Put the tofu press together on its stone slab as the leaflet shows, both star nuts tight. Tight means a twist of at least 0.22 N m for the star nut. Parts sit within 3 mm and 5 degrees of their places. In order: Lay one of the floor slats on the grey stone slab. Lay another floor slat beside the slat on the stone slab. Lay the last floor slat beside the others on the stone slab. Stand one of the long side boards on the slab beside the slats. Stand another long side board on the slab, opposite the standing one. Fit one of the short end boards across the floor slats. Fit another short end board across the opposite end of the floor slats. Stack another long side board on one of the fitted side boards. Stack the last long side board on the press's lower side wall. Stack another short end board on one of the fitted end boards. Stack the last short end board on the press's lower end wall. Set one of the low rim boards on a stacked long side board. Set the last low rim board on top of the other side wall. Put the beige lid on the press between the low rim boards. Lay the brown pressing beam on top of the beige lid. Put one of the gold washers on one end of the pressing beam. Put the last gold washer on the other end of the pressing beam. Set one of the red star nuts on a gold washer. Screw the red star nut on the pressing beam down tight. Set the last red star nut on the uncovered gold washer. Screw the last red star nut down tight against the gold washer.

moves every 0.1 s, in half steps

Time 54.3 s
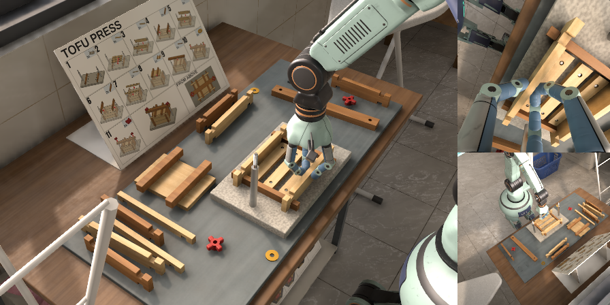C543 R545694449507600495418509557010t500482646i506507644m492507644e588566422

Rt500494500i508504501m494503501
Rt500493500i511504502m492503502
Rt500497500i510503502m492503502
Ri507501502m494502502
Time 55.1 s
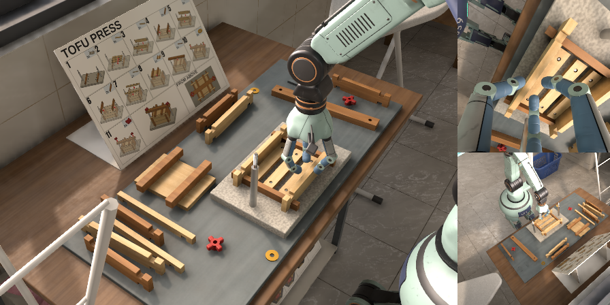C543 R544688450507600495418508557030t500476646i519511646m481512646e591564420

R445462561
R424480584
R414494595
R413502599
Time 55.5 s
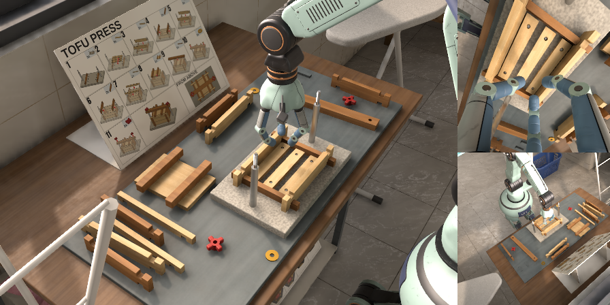C543 R529683466507600494418509557031t500476646i520511646m480512646e581570428

R410502600
R410502600502502501500
R411504598
R412504596
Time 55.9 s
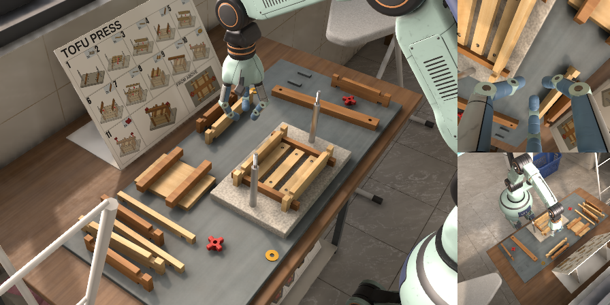C543 R510683488508600494419510557031t500476646i520511646m480512646e565584442

R415510593
R424526584
R441540566
R463548540
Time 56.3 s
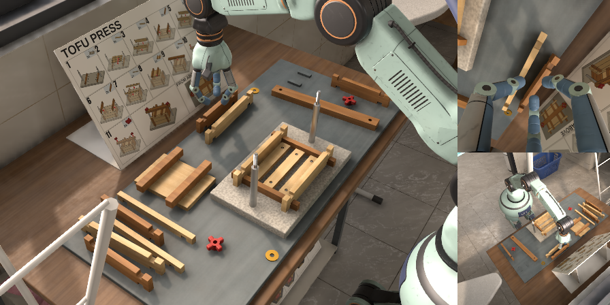C543 R494687506508600494419510557031t500476646i520511646m480512646e553605455

R485544514
R495526502
hold
R500500500500500500500
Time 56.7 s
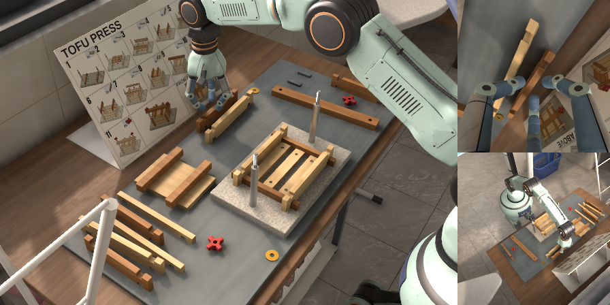C543 R492693508507600495419509558031t500476646i520511646m480512646e551610457

hold
hold
R498512499
R496522499
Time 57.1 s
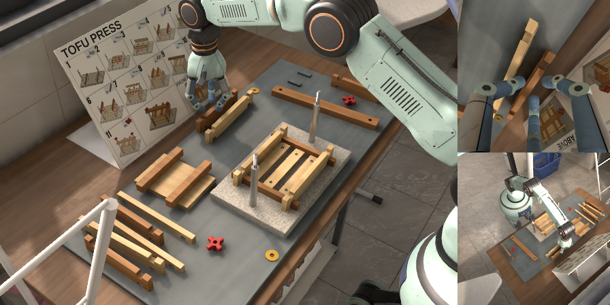C543 R491695508508600495419509558031t500476646i520511646m480512646e550610457

R496524499
R499518497
R501510498
hold
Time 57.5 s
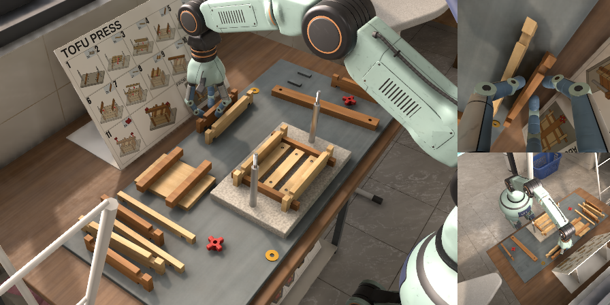C543 R491698508508600495419509558031t500476646i520511646m480512646e550612457

hold
Rt500505500i496498500m504497500
hold
Rt500505500i496498500m504497500
Rt500505500i496498500m504497500
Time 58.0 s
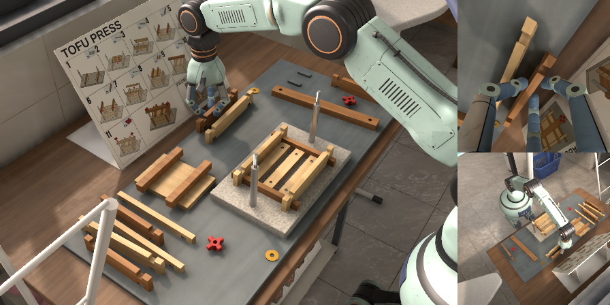C543 R491698508508600495419509558021t500482646i516509646m484509647e550612457

Rt500504500i496498500
Rt500509496i489494494m511493494
Rt500517490i479488486m522487485
Rt500520488i477486483m524485482
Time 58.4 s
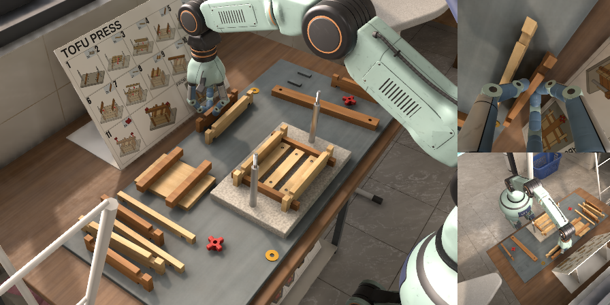C543 R491698508508600495419509558007t500485646i506507642m494507643e550612457

R500498500t500518490i487488490m515487489
R500482500t500519490i486488489m516487488
R501458498
R505428491m515487488
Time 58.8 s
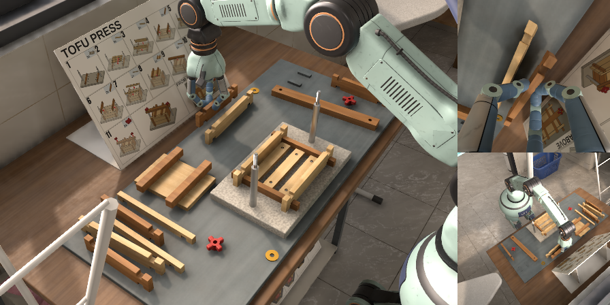C543 R491692508508600495419509558007t500485646i506507642m495507643e550610457

R512408479498500499500t500518490
R523404457t500518491i487488490m514488489
R539416435500496500500t500517491i487489491
R554436417500476500500i488489491
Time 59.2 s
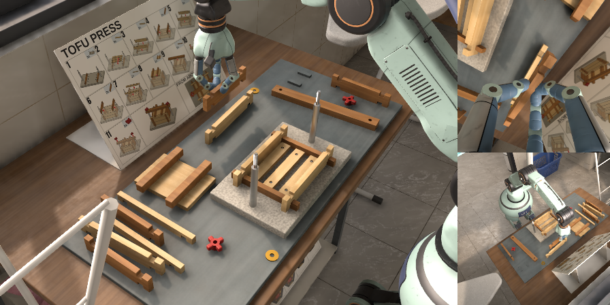C543 R498673497507600495417508555007t500485646i506507642m494507643e558594449

R565460410498454499500m513489490
R571480417499440497500t500516492i489490492m512489491
R575494429501432498500
R578498440500430500500t500515492i490490492
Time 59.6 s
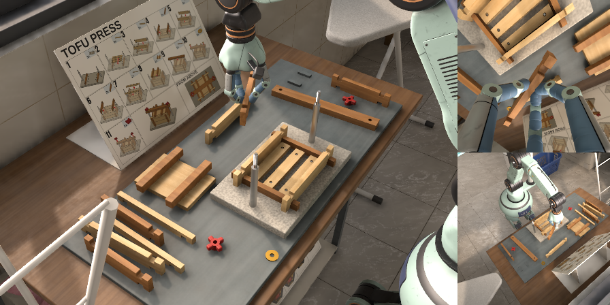C543 R513669479508600499401508511007t500485646i506507642m494507643e572576435

R580498452498430499500m511490491
R583498461499430497500t500515493i490491493m511490492
R587500469499428497500i491491493
R591506474500430500500m510490492
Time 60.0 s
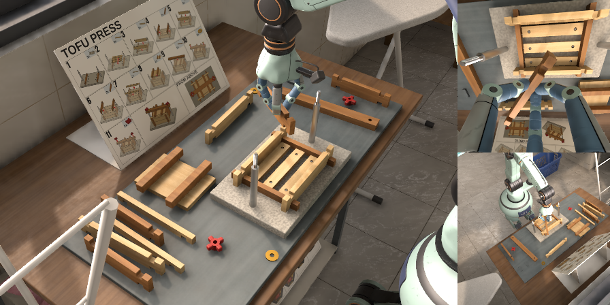C543 R532669471507600503409508459007t500485646i506507642m494507643e586567425

R591514481500432500500t500514493
R583532486501438498500t500513493i492491494m509491493
R567548491499448497500i493492495m508491494
R538552494499462497500t500512494m508492494
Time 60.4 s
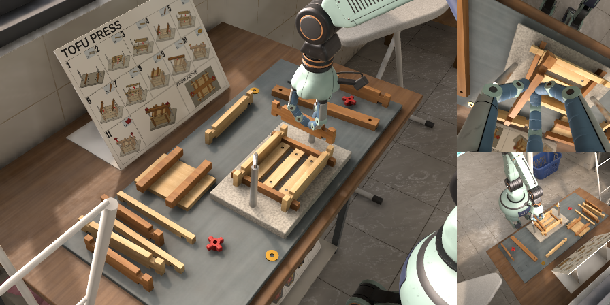C543 R548677468505600505435507424007t500484646i506507643m494507643e596563418

R516544497501478498500i494492495
R505526498500490500500m507492494
R500508500500496500500
R500500500
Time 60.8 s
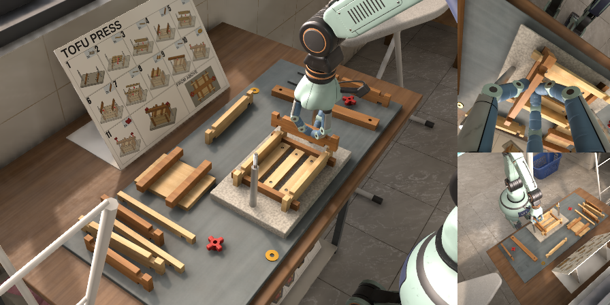C543 R549682468505600506441507420007t500484646i506507643m494507643e594564420

hold
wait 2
R500502500502502501500
R502506501503502503500
R504510499503500503500
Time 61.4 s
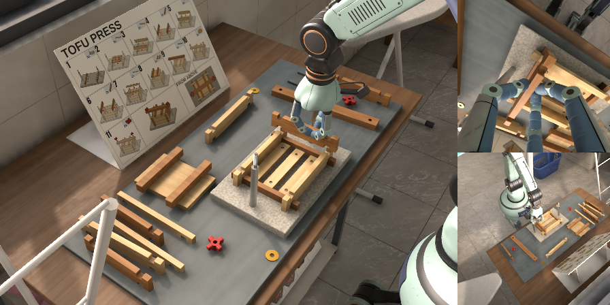C543 R549683468504600507440508420007t500484646i506507643m494507643e594563419

R504510501503500503500
R502510501
R500510500502500501500
R500510500
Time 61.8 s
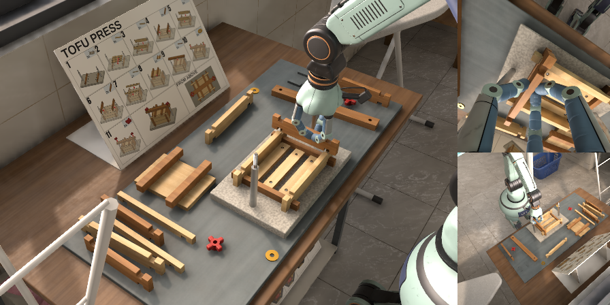C543 R550685468503600508440508420007t500484646i506507643m494507643e594564420

R500510500
R500508500
R500508500
R500510500
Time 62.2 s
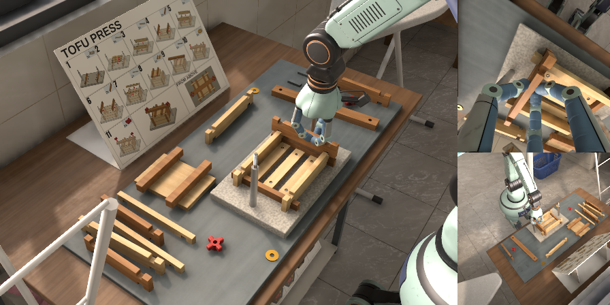C543 R550687468503600509440509420007t500484646i506507643m494507643e593564421

R500510500
R500508500
R500510500
hold
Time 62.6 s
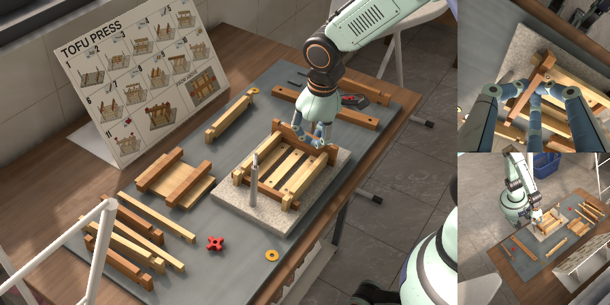C543 R550689468503600509440509421007t500484646i506507643m494507643e592564422

Rt500513494i492492495m508491494
R500500500t500514493i492491494m509491493
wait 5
Rt500509496i494494496m506494496
Rt500502499i499499499m501499499
Rt500498500i501501500m499501500
Rt500497500i503502500m497502500
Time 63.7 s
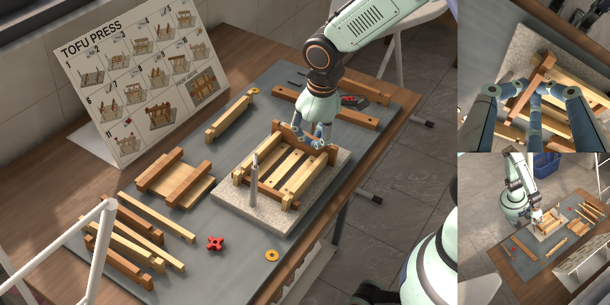C543 R550689468503600509440509420011t500482647i507508643m493508643e592564422

Rt500494500i506503501m494503501
Rt500494500i509503502m491503502
Rt500496500i509502503m491502502
Rt500499500i507501502m493501502
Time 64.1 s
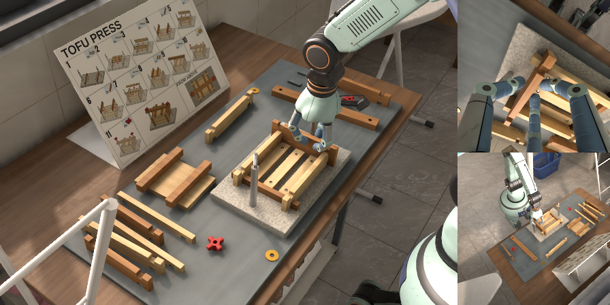C543 R550689468503600509440509420026t500477646i516511645m484511645e592565422

R498494499500502500500i505501502m495501502
R496478499500506500500
R486468497500514500500
R456476491500532500500m499500500
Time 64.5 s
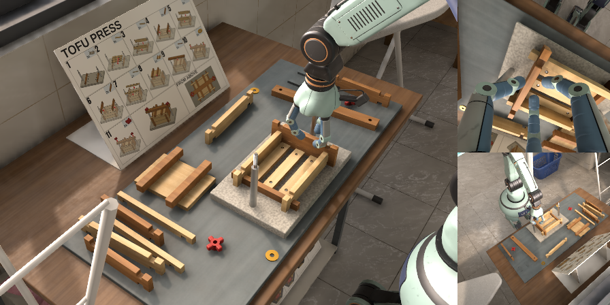C543 R547684468504600509433509426030t500477647i519512646m481512647e593564420

R424486487500550500500i501500500
R408498485498564499500
R405506482498572499500
R408508479497576501500
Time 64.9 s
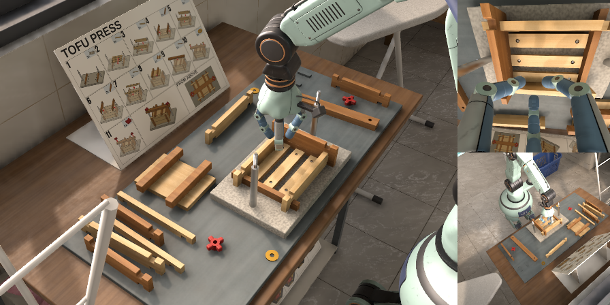C543 R528684464509599505406510467031t500477647i520512647m480512647e583568425

R414506479499576502500
R421506479499576502500
R424506476499576502500
R425506472497578501500
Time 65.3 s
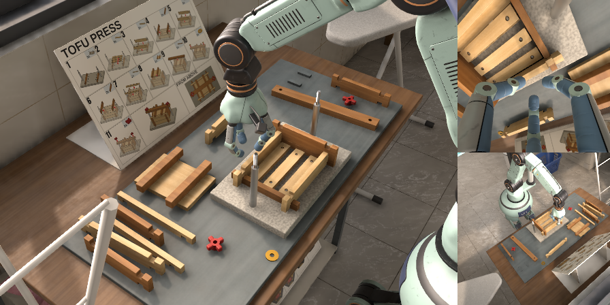C543 R510685459510599500403510524031t500477647i520512647m480512647e571574428

R428506469497576501500
R431506468499576502500
R431506466499576502500
R433506462499576502500
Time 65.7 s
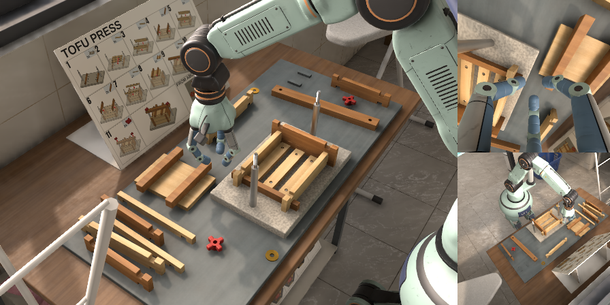C543 R495686452508599494433510573031t500477647i520512647m480512647e561581429

R436506459499576502500
R437504455499576504500
R437504451499576504500
R436506446499578502500
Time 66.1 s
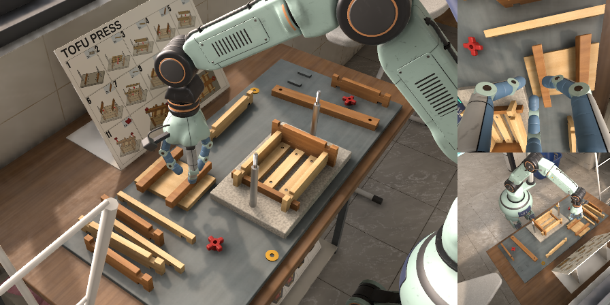C543 R480687441503600491484510598031t500477647i520512647m480512647e554586427

R435506442499578502500
R435506437499576502500
R436506434499574502500
R437510432499568502500
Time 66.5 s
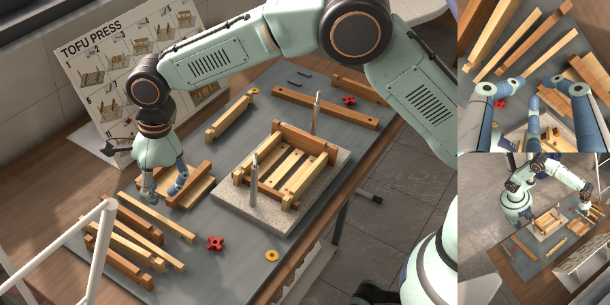C543 R466689427498600491539509592031t500477647i520512647m480512647e547591422

R443514438499558502500
R462520457500540500500
R482522479500520500500
R494514494499508502500
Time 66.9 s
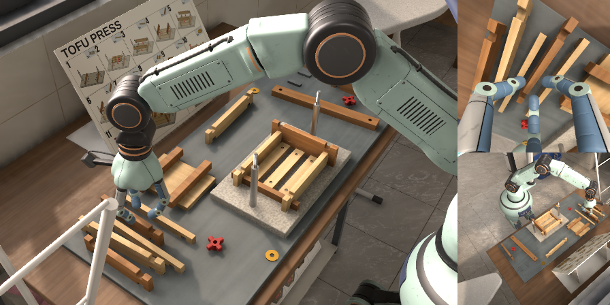C543 R459693419496600492561509579031t500477647i520512647m480512647e541597418

hold
hold
R502510501502500501500
R504522501
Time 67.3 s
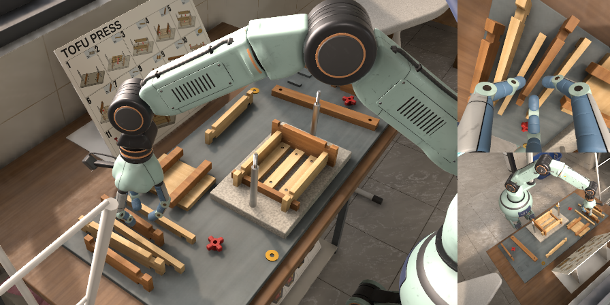C543 R459695420495600493561509578031t500477647i520512647m480512647e541597418

R504524501
R501518503
R500510500
R500504500
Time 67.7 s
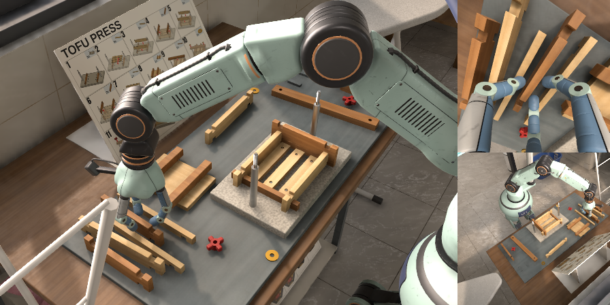C543 R459698420495600493561509578031t500477647i520512647m480512647e540598418

hold
hold
Rt500505500i496498500m504497500
hold
Rt500505500i496498500m504497500
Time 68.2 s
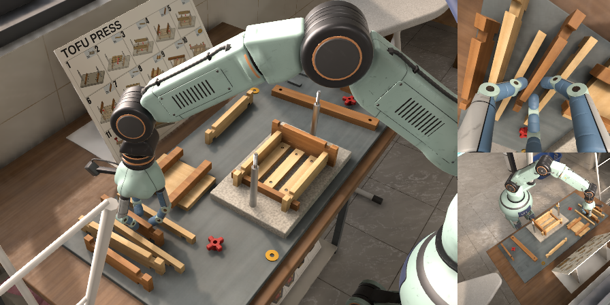C543 R459698420495600493561509578023t500481647i517510647m483510647e540598418

Rt500505500i496497500m505497500
Rt500501500i499499500m501500500
Rt500509495i488493493m513493493
Rt500518490i478487485m523487484
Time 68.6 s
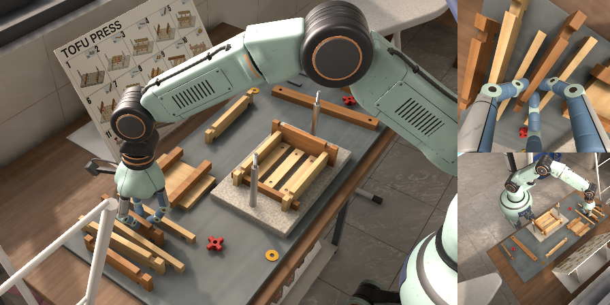C543 R459698420495600493561509578012t500484646i511508644m490508645e540598418

Rt500521488i476485483m524485482
R500490500t500522487i484486487m516486487
R500470500t500522488i482486486m517486486
R502442501t500521488
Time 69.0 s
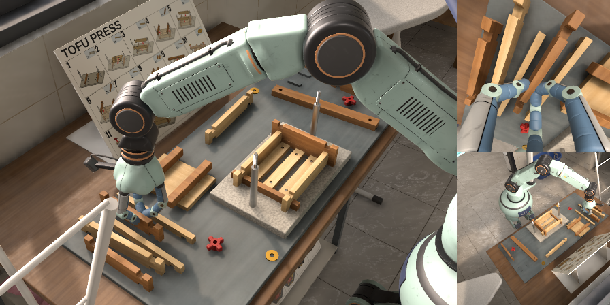C543 R459694420495600493561509578006t500485645i506507642m495507642e541597418

R505412504i483487486
R511394510t500520489i484487487m516486487
R519386519
R532390530t500519490i485487488m515487488
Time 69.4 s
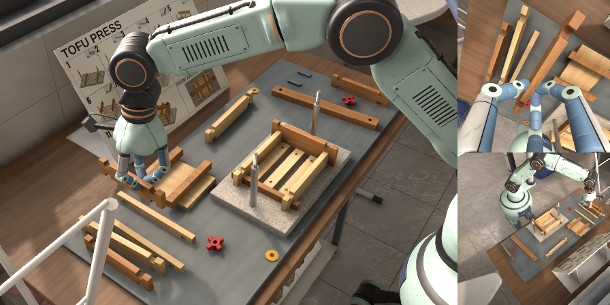C543 R462670423495600493561509578006t500485645i506507642m495507642e548589418

R545396541501498498500
R561412549i485488488
R578428557i485488489
R592448559t500518490i486488489m514488489
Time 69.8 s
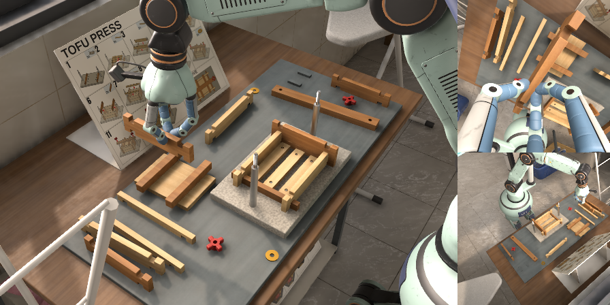C543 R477652434495600493561509579007t500485646i506507642m495507642e562578421

R603470552
R613486539501498498500t500518491
R619498524i487489490m513488490
R621512512t500517491
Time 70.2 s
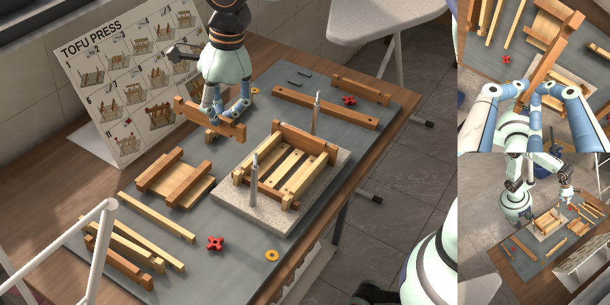C543 R502650441495600493560509579007t500485646i506507643m495507643e582567420

R617530498
R607556490t500516491i488489491m512489490
R589578486i489490491m511489491
R565594489501498498500t500516492i489490492
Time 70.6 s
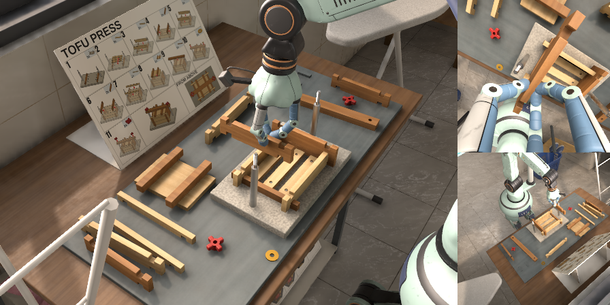C543 R523664439495600493560509580007t500485646i506507643m495507643e598562415

R541604491
R520594496t500515492
R509566499m511490492
R504538499i490490492m510490492
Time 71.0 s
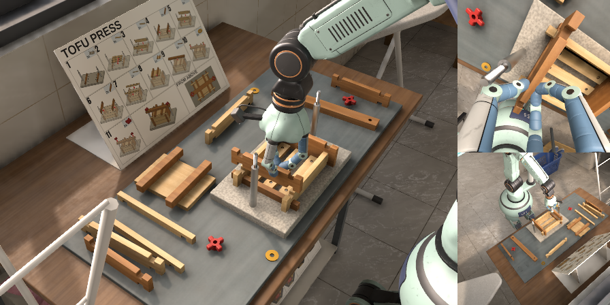C543 R528682438496600493559508580007t500485646i506507643m495507643e593564417

R500516500
hold
hold
hold
R501502498502500501500
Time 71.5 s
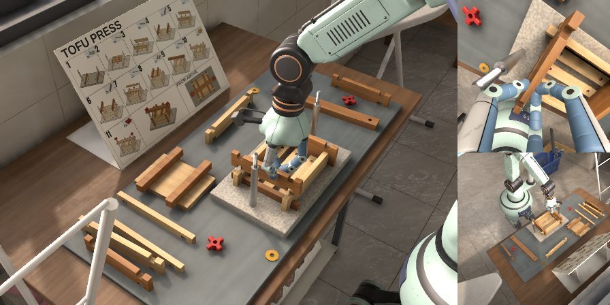C543 R527683438495600493559508580007t500485646i506507643m495507643e591564418

R503506499503502503500
R503508499505502504500
R501510498
R500510500
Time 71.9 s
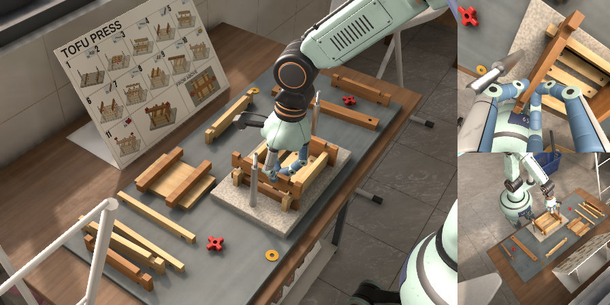C543 R528685438494600496560507580007t500485646i506507643m495507643e592564418

R500510500
R500510500
R500510500
R500508500
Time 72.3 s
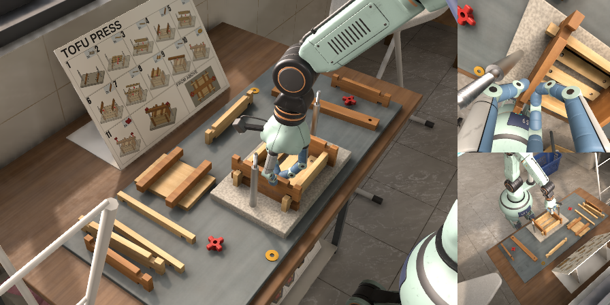C543 R528687438494600496560507580007t500485646i506507643m495507643e590564418

R500508500
R500510500
R500510500
R500508500
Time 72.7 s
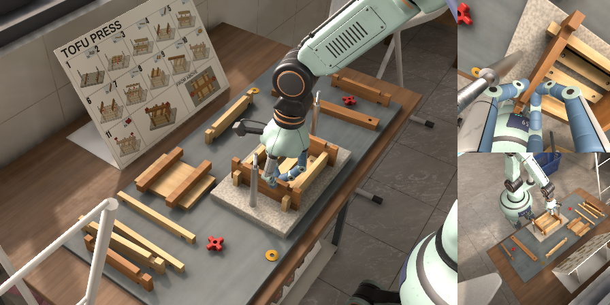C543 R528689438494600496560507580007t500485646i506507643m495507643e589565419

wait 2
Rt500514493i490491493m510491493
Rt500507497i495496497m505495497
Rt500499500i501500500m499500500
Rt500498500i502501500m498501500
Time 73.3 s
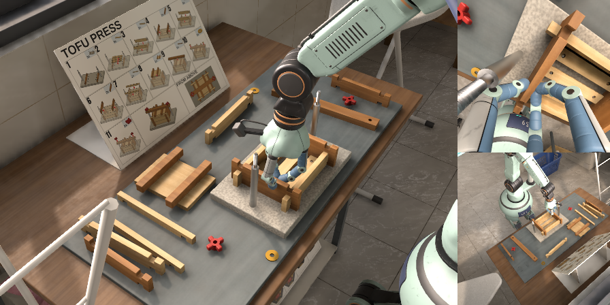C543 R528689438494600496560507580008t500484646i507508643m494508643e588565419

Rt500496500i504502500m496502500
Rt500494500i507503501m492503501
Rt500494500i509503503m489503503
Rt500497500i508502503
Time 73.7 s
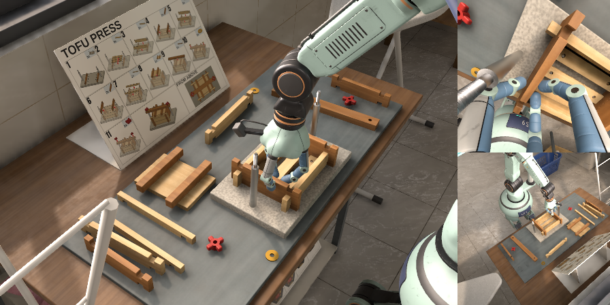C543 R528689438494600496560507580022t500477646i513510644m487510644e588565419

Ri506501502m494501502
R500490500500498500500
R499474502500494500500m498500501
R496470511500482500500
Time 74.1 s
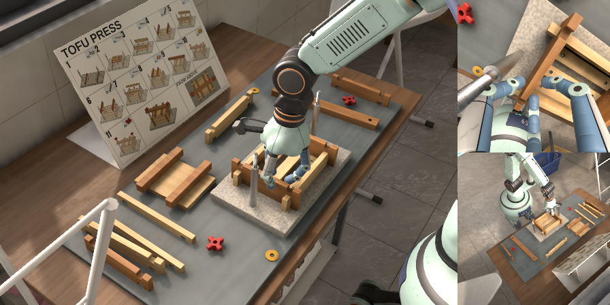C543 R528687438494600496558507581029t500476646i519511646m481511646e590564418

R492476525500466500500i501500500
R487484538500450500500
R484490547499436497500
R481496548499428497500
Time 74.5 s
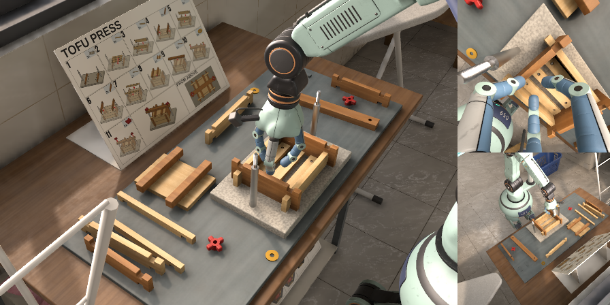C543 R525682445496600493526508596030t500476646i520511646m480511647e588565420

R481500548501426498500
R481500548501424498500
R482500547501426498500
R484500547501424498500
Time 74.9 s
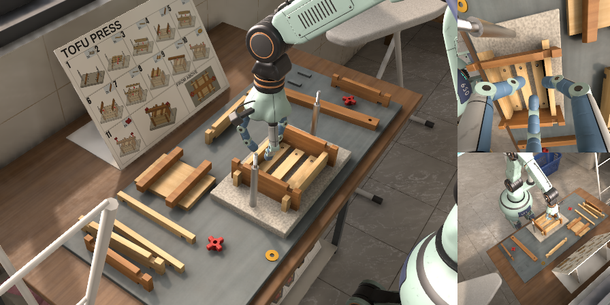C543 R521682456501600492471508595030t500476646i520511646m480511647e581569426

R483500549501424498500
R479502554501426498500
R477502560501426498500
R471500579503444499500
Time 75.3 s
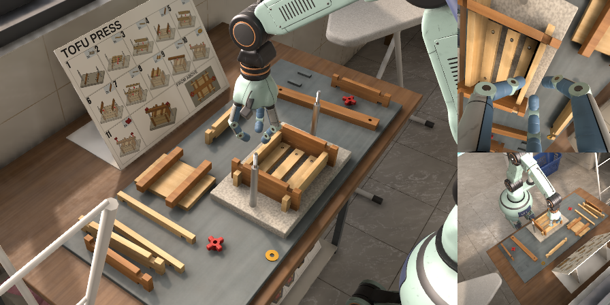C543 R517682468507600494424509564030t500476646i520511646m480511647e574574431

R464500604502474501500
R459502619
R456504622
R459516613502500501500
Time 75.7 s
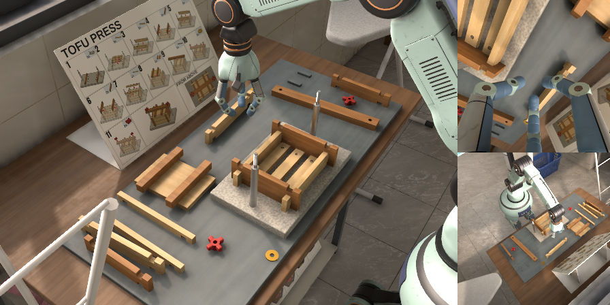C543 R509682492508600494417509555030t500476646i520511646m480511647e564585444

R466536598
R477548566
R490550530
R497536509
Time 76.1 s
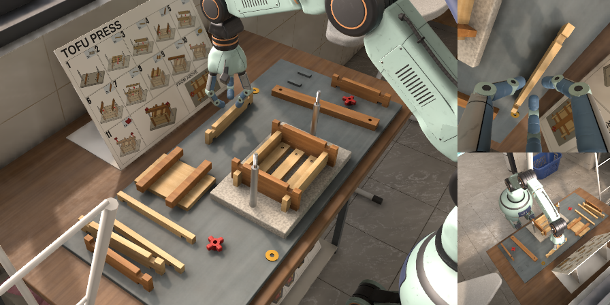C543 R503691507508600494417509555030t500476646i520511646m480511647e558599455

R499516502
hold
hold
R498500499
